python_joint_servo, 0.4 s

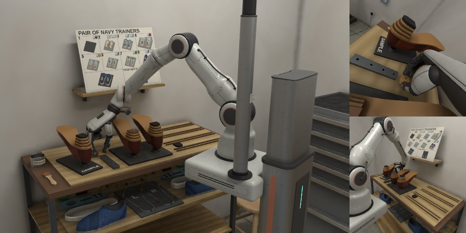R joints -10 39 94 42 42 -108, 676 221 39, 2 -2 -100, 42 91 -1, 24, tips 21 47 176, 33 90 178, 9 96 178, -14 58 84, -30 58 76. Torso joints 530. Base. Camera -713 1256 717, 63 -72 -29, -75 -66 0
arm.servo_j([-0.167, 0.676, 1.637, 0.738, 0.738, -1.889])
arm.gripper.move(0.024)
arm.move_thumb(0.021, 0.047, 0.176)
arm.move_index(0.033, 0.090, 0.178)
arm.move_middle(0.009, 0.096, 0.178)
arm.move_ring(-0.014, 0.058, 0.084)
arm.move_little(-0.030, 0.058, 0.076)
torso.move(0.530)
base.move(0.000, 0.000, 0.000)

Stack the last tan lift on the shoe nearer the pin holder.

arm.servo_j([-0.167, 0.670, 1.635, 0.728, 0.744, -1.880])
arm.gripper.move(0.010)
arm.move_thumb(0.023, 0.059, 0.173)
arm.move_index(0.033, 0.087, 0.177)
arm.move_middle(0.009, 0.089, 0.176)
arm.move_ring(-0.014, 0.060, 0.079)
arm.move_little(-0.031, 0.059, 0.072)
